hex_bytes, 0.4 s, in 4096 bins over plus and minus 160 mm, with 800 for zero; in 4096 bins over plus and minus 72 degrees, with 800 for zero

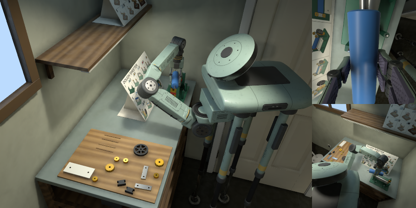R 151 889 1429, 0 100 -1, 100 0 -9, 43. Base. Camera 1082, 2 61 79, 100 -3 0

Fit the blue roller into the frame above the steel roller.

BC988B86D8077FB913B9F800800800
